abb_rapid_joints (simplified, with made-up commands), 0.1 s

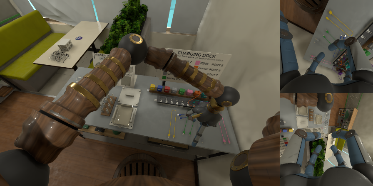R joints 49 101 -49 91 131 -91 17, 620 -133 810, 0 71 -70, 71 49 50, 56, tips 0 -38 179, 38 0 179, 0 38 178, -38 0 179. L joints -24 94 -109 91 94 -71 -2, 359 -356 231, 0 0 -100, 44 90 0, 24, tips 0 22 163, 144 0 159, 0 -22 163, -144 0 159. Torso joints 511. Base. Head 0 54. Camera 110 -10 886, 58 0 -81, 0 -100 -1
T_ROB_R: MoveAbsJ [48.6,101.1,-49.1,91.2,130.8,-91.0,17.0], v10, fine, tool0;
T_ROB_R: g_MoveTo 55.9;
T_ROB_R: Set_thumb [0.0,-37.5,178.9];
T_ROB_R: Set_index [37.8,-0.2,179.0];
T_ROB_R: Set_middle [-0.4,37.9,178.3];
T_ROB_R: Set_ring [-37.8,0.0,178.8];
T_ROB_L: MoveAbsJ [-23.8,94.4,-109.0,91.3,93.9,-71.0,-2.1], v10, fine, tool0;
T_ROB_L: g_MoveTo 23.9;
T_ROB_L: Set_thumb [0.0,21.7,162.9];
T_ROB_L: Set_index [144.1,0.1,159.4];
T_ROB_L: Set_middle [-0.1,-21.8,162.7];
T_ROB_L: Set_ring [-144.0,-0.1,159.4];
Set_torso [511.0];
Set_base [0.0,0.0,0.0];
Set_head [-0.1,54.0];

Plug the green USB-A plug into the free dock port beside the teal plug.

T_ROB_R: MoveAbsJ [48.3,101.3,-49.3,91.1,130.7,-90.9,17.0], v50, fine, tool0;
T_ROB_R: g_MoveTo 56.1;
T_ROB_R: Set_thumb [0.0,-38.3,179.5];
T_ROB_R: Set_index [38.2,-0.2,178.4];
T_ROB_R: Set_middle [-0.4,38.0,178.3];
T_ROB_R: Set_ring [-37.5,0.0,179.4];
T_ROB_L: MoveAbsJ [-23.5,94.4,-109.0,91.6,93.9,-70.9,-2.1], v30, fine, tool0;
T_ROB_L: g_MoveTo 24.1;
T_ROB_L: Set_thumb [0.0,21.5,162.8];
T_ROB_L: Set_index [146.4,0.1,157.8];
T_ROB_L: Set_middle [-0.1,-21.4,163.0];
T_ROB_L: Set_ring [-146.5,-0.1,157.0];
Set_base [0.0,0.0,0.1];
